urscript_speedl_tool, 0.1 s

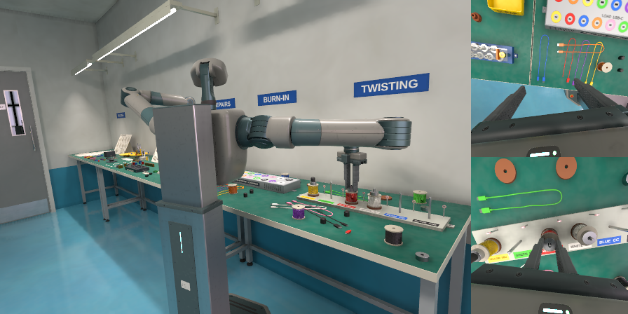R 509 369 1203, 0 100 0, 41 0 -91, 31. L -286 173 1711, 0 100 0, 85 0 -53, 128. Base. Camera 456, -1 16 99, 100 6 0

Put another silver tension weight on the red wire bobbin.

speedl(in_tool([0.000, 0.002, 0.005, 0.00, 0.00, 0.00]), a=5) # right
rq_move(163) # right
speedl(in_tool([0.000, 0.000, 0.000, 0.00, 0.00, 0.00]), a=5) # left
rq_move(0) # left
set_base([0.000, 0.000, 0.00])
